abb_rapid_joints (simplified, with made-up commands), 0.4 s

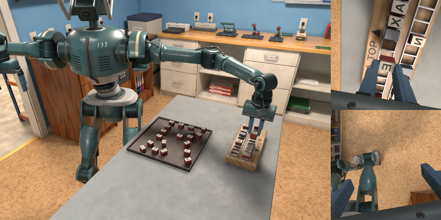R joints 110 85 -84 138 -69 106 -124, 270 -310 1076, 0 0 -100, 0 -100 0, 110. L joints 57 86 -57 56 -92 89 -54, 334 707 950, -1 0 -100, -41 -91 0, 23. Torso joints 402. Base. Camera 1124 431 1488, -86 -8 -50, -9 100 -1
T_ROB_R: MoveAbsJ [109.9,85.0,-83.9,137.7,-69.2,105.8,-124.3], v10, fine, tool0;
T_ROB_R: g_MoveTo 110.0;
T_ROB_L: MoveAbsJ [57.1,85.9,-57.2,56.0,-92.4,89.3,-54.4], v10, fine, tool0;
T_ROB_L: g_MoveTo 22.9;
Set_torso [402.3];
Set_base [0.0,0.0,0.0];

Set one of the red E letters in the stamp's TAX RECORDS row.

T_ROB_L: MoveAbsJ [55.6,85.3,-57.9,55.2,-91.4,87.3,-54.6], v30, fine, tool0;
T_ROB_L: g_MoveTo 14.0;
Set_base [-0.2,0.1,0.0];
